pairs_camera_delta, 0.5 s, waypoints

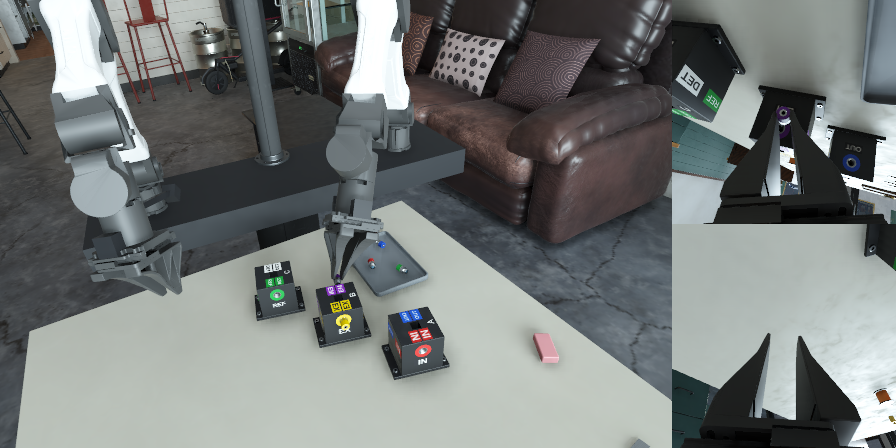R -248 94 656, 20 94 27, 96 -13 -25, 24. L 3 81 727, -13 99 -9, 96 15 25, 11. Camera 522, -8 -83 -55

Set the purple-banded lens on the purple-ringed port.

R: position x=+0 y=+0 z=+0 | L: position x=-5 y=+8 z=-14 rotation rx=-2.4 ry=-6.4 rz=+0.1 grip=-10
